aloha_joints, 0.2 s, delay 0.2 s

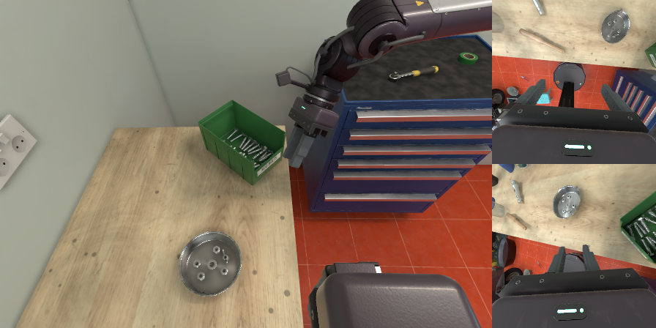R joints 42 112 -45 112 -51 36 103, 420 -413 1121, 36 47 -81, 25 -88 -40, 33. L joints 164 -6 -136 84 -34 78 -169, 442 -37 1328, 0 0 -100, 0 -100 0, 110. Torso joints 801. Camera 489 -67 1543, 6 -61 -79, -100 -3 -5
[2.865, -0.106, -2.373, 1.473, -0.592, 1.360, -2.957, 1.00, 0.731, 1.946, -0.786, 1.958, -0.886, 0.635, 1.792, 0.30, 0.801]

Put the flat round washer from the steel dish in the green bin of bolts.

[2.865, -0.106, -2.372, 1.474, -0.592, 1.359, -2.956, 1.00, 0.646, 1.567, -0.601, 1.870, -1.062, 0.342, 1.709, 0.30, 0.801]
